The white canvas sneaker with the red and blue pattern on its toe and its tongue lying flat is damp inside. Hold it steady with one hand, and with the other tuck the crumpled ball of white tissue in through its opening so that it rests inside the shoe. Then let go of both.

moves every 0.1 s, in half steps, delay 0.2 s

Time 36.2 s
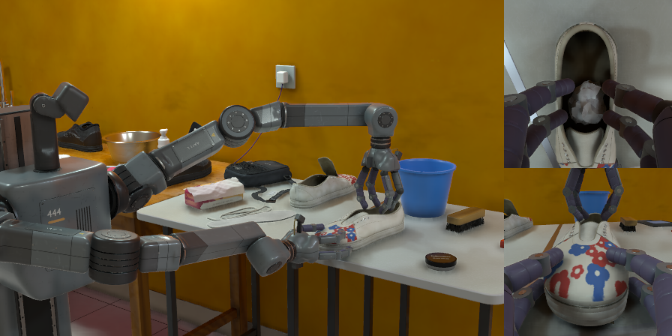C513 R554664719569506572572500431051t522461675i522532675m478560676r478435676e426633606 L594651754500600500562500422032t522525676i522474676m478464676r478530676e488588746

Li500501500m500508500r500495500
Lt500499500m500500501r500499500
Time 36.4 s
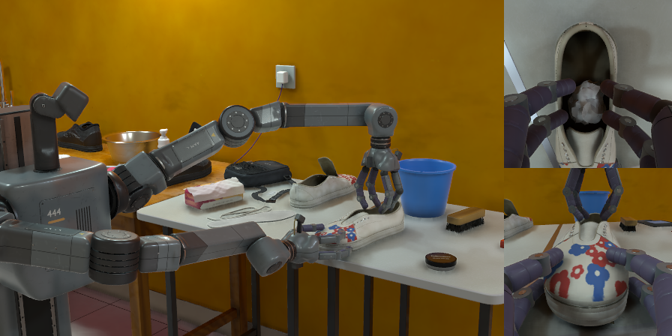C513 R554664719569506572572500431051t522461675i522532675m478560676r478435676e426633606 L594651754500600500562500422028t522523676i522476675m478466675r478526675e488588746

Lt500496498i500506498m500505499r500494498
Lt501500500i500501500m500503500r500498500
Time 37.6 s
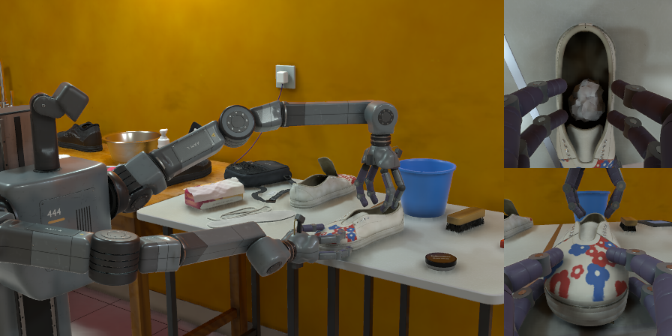C513 R554664719569506572572500431051t522461675i522532675m478560676r478435676e426633606 L594649754500600500562500422065t522543676i522458676m478458676r478542676e488588746

hold
hold
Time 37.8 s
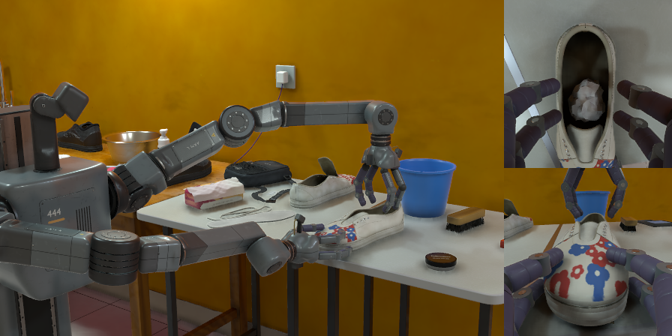C513 R554664719569506572572500431051t522461675i522532675m478560676r478435676e426633606 L594649754500600500562500422071t522545675i522455676m478455676r478545676e488588746

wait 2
Rt500501500i500495499m500487500r500517501 L498488499
Rt500492501i500507501m500493500r500511501 L498476499
Rt500480501i500526502m500503500r500502501 L496460499
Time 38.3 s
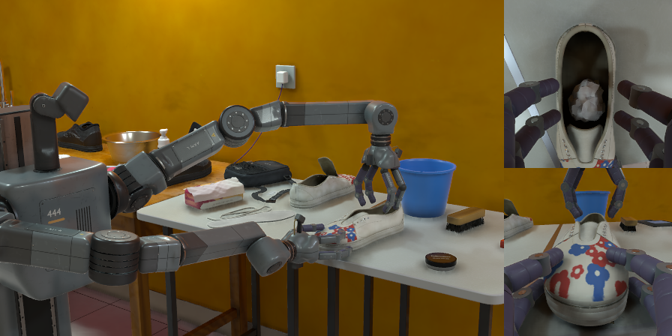C513 R554664719569506572572500431051t522461675i522532675m478560676r478435676e426633606 L594649754500600500562500422071t522545675i522455676m478455676r478545676e488588746

Rt500474501i500535501m500508500r500497500 L490446497
Rt500478500i500536500m500508500 L481438495
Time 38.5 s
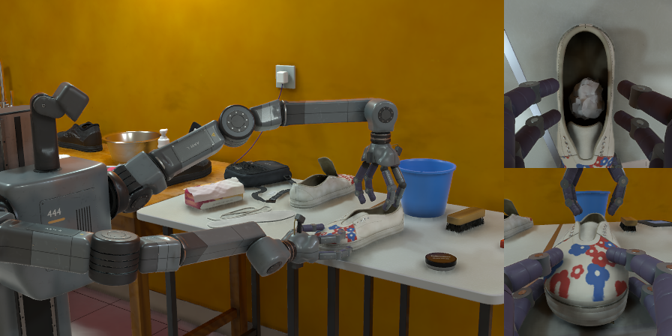C513 R554664719569506572572500431056t522458676i522533675m478560676r478435676e426634606 L594645754500600500562500422071t522545675i522455676m478455676r478545676e488587745

Ri500519499r500497500 L471438492
Ri500506499m500502500 L463442492
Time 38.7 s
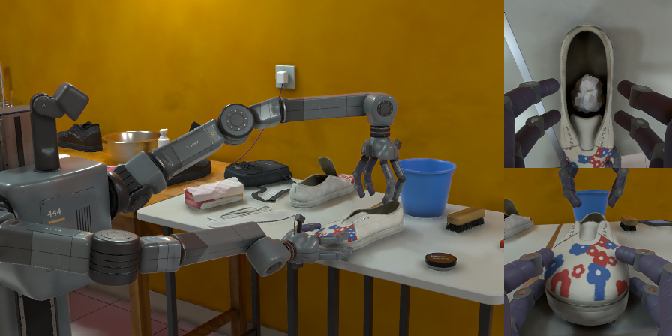C513 R554664719569507572572500431099t522440676i522557677m478565676r478434676e426633606 L593639753500600500562500422071t522545675i522455676m478455676r478545676e486584746

L459444491
L459446491
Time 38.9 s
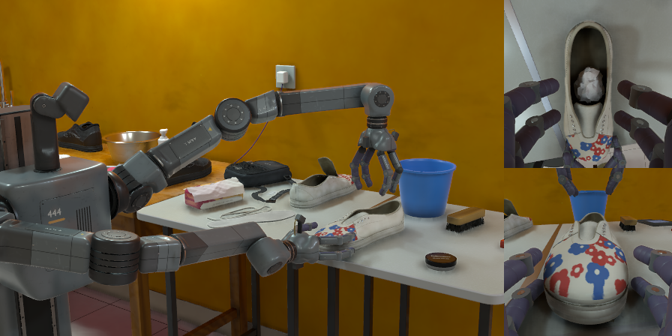C513 R555664718569507572572500431118t522433676i522569676m478568676r478432676e426633606 L590632752500600500562500422071t522545675i522455676m478455676r478545676e482579747

L463452492
Rr500501500 L472466493
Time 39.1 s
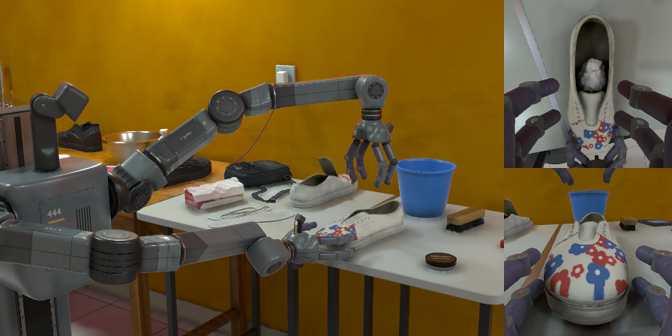C513 R555664719569507572572500431117t522432676i522568676m478568676r478432676e426633607 L585626751500600500562500422071t522545675i522455676m478455676r478545676e478574749

Rt500497500i500503500m500503500r500497500 L484480495
Rt500496500i500504500 L492490497
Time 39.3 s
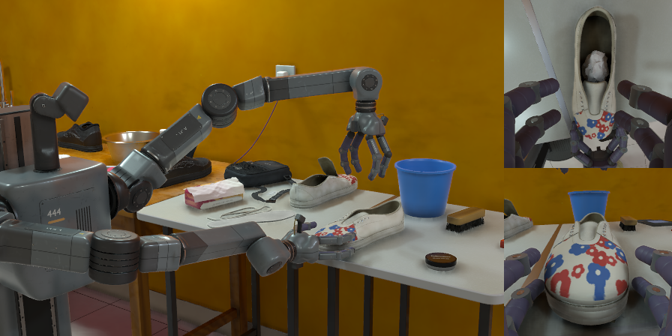C513 R554664719569506572572500431117t522432676i522568676m478568676r478432676e426633607 L581621751500600500562500422071t522545675i522455676m478455676r478545676e475571750

hold
hold
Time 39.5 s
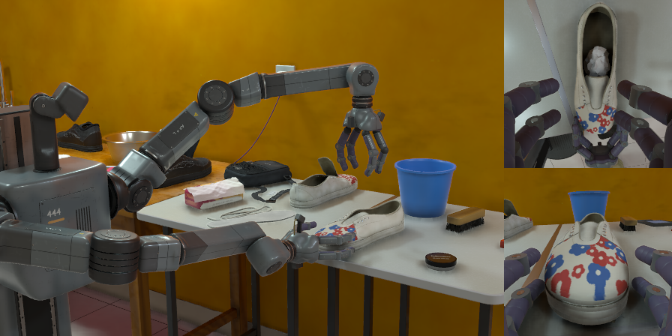C513 R554664719569507572572500431120t522431676i522569676m478569676r478431676e426633607 L580620750500600500562500422071t522545675i522455676m478455676r478545676e474571750

R497498498r500499500
R491498493
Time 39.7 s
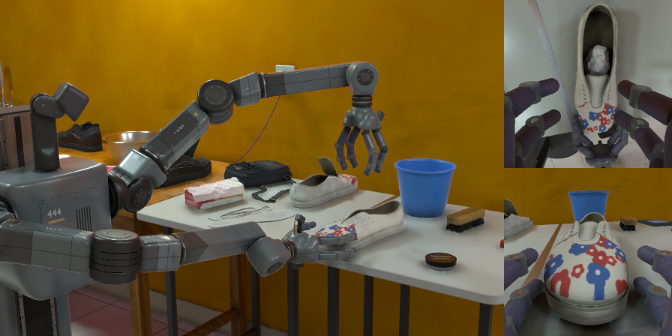C513 R555664719569507572572500431124t522428676i522571676m478571676r478429676e426633607 L580620750500600500562500422071t522545675i522455676m478455676r478545676e474571750

R484498482
R470496467
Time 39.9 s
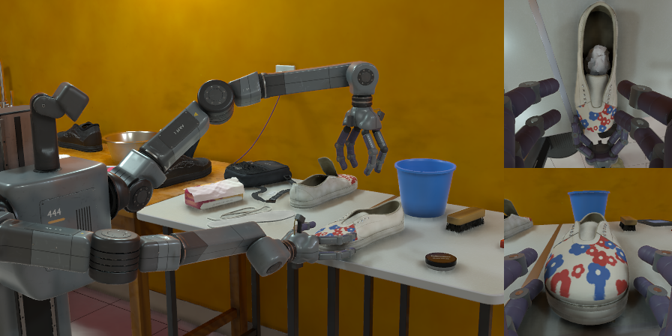C513 R554664718569507572572500431125t522428676i522572676m478571676r478429676e426632605 L580620750500600500562500422071t522545675i522455676m478455676r478545676e475571750

R456492453
R443488443 L498498499
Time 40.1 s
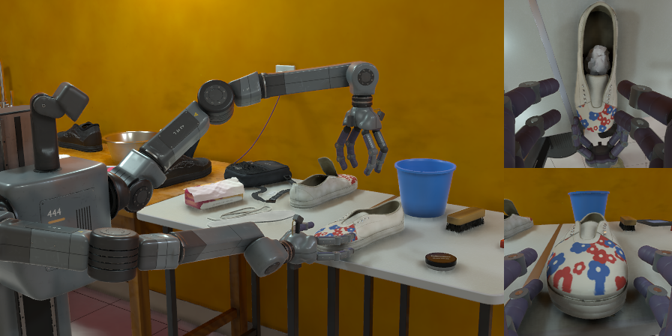C513 R552664716569507572572500430125t522428676i522572676m478571676r478429676e425629601 L580620750500600500562500422071t522545675i522455676m478455676r478545676e475571750

R437484435
R440482437
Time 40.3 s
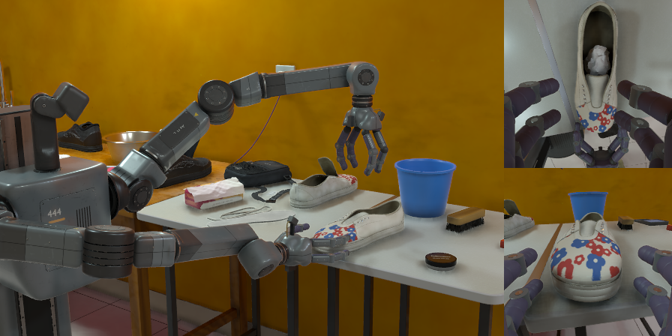C513 R546663710570506572572500430125t522428676i522572676m478571676r478428676e422623593 L580620750500600500562500422071t522545675i522455676m478455676r478545676e475571750

R445486447
R460490463
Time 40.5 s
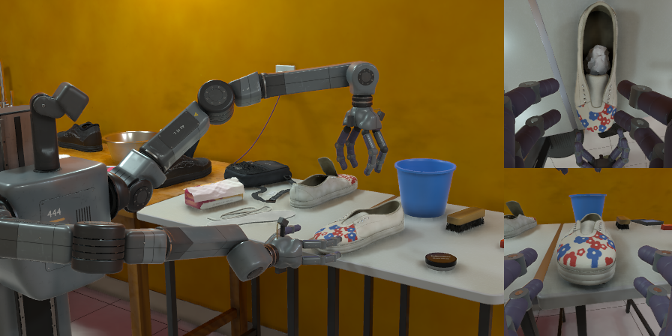C513 R539661703570507571571500430125t522428676i522572676m478571676r478428676e418618584 L580620750500600500562500422071t522545675i522455676m478455676r478545676e475571750

R477494477
R490496490
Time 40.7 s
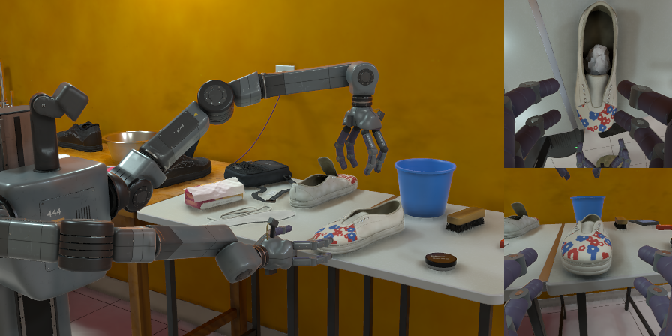C513 R534660697570507571572500430125t522428676i522572676m478571676r478428676e415616578 L580620750500600500562500422071t522545675i522455676m478455676r478545676e475571750

hold
hold
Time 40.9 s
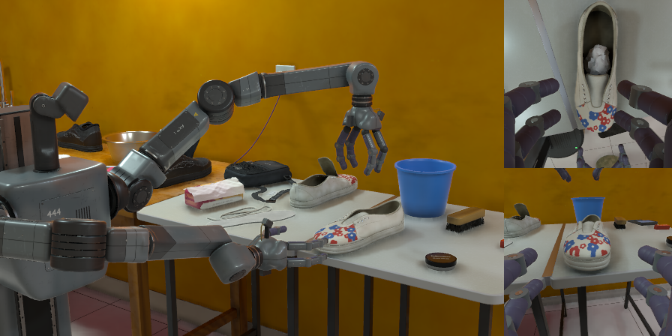C513 R532659695570507572572500430125t522428676i522572676m478571676r478428676e414616577 L580620750500600500562500422071t522545675i522455676m478455676r478545676e475571750

hold
hold
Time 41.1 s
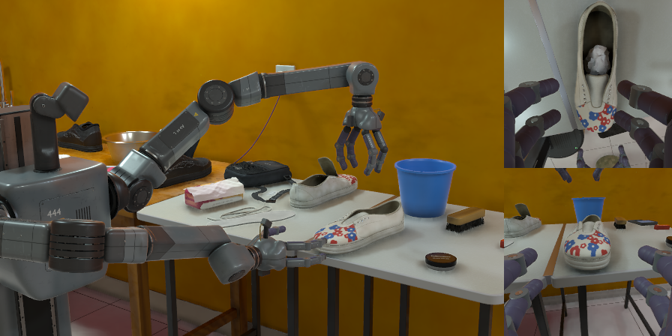C513 R532659695569507572572500431125t522428676i522572676m478571676r478428676e414616577 L580620750500600500562500422071t522545675i522455676m478455676r478545676e475571750

hold
hold
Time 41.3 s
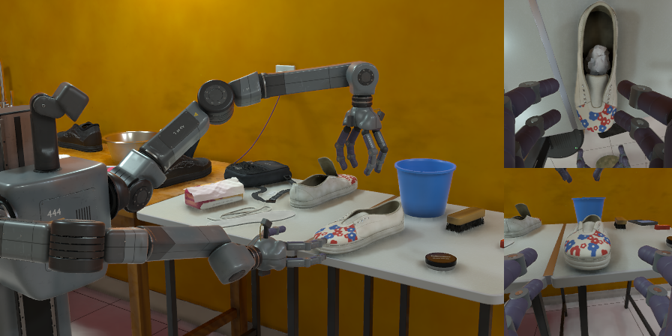C513 R532659695569507572572500431125t522428676i522572676m478571676r478428676e414616577 L580620750500600500562500422071t522545675i522455676m478455676r478545676e475571750

hold
hold
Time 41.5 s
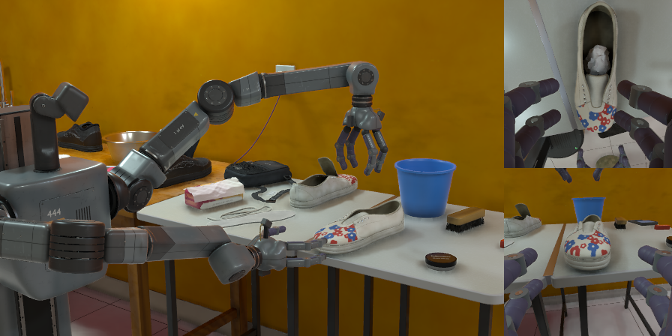C513 R532659695569507572572500431125t522428676i522572676m478571676r478428676e414616577 L580620750500600500562500422071t522545675i522455676m478455676r478545676e475571750

hold
hold
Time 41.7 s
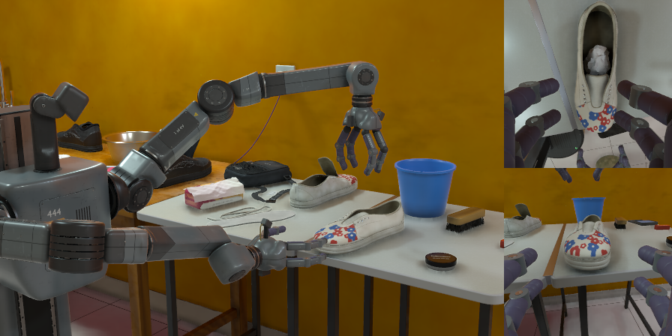C513 R532659695569507572572500431125t522428676i522572676m478571676r478428676e414616577 L580620750500600500562500422071t522545675i522455676m478455676r478545676e475571750

hold
hold
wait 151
done
